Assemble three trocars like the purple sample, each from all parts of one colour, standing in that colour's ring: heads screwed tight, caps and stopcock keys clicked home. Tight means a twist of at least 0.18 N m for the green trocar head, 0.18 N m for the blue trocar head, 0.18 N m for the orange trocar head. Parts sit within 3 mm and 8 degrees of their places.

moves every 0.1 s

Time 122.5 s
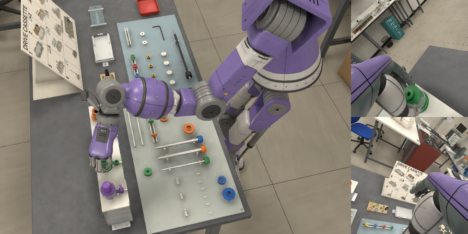C556 R486667487500600500401500511096t515488623i521606624m504606625r487607622e511630559 L448747381500600500523500597033t516478624i524430625m506430625r490457555e525722417

L500501499500559500500
L500501499500558500500
L500501500500559500500
L500501500501558500500t500479495
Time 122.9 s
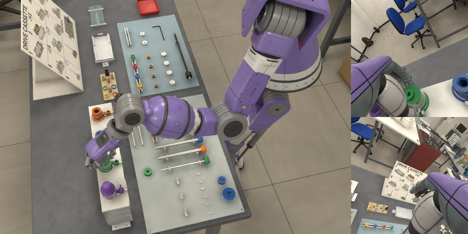C556 R486667487500600500401500511096t515488623i521606624m504606625r487607622e511629559 L448747381500600499592500540033t516478624i524430625m506430625r490457555e539724401

L500501500501558500500
L500501500501558500500
L500501500501559500500
L500501499501558500500e477471477
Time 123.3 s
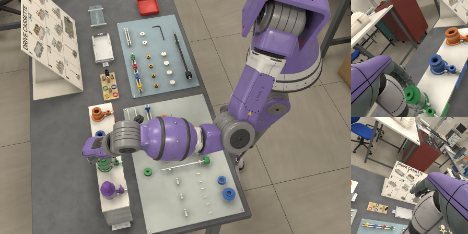C556 R486667487500600500401500511096t515488623i521606624m504606625r487607622e511629559 L448747381500600499592499462033t515478624i524430625m506430625r490457555e540715385

L500501499501559500500
L500501499501558500500
L500501499501554500500
L500501499500548500500
